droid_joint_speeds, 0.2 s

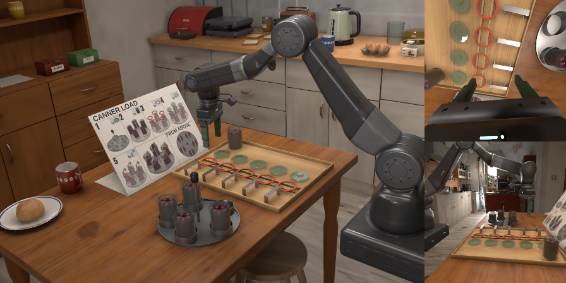R joints -9 50 57 1 73 -7, 691 38 910, 0 1 -100, -28 96 1, 86. Torso joints 392. Base. Camera -292 1112 1536, 62 -68 -40, -76 -65 -8

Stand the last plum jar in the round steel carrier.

[0.40, 0.22, -0.41, -0.03, 0.20, -0.88, 0.21, 0.000, 0.000, 0.000, 0.00]
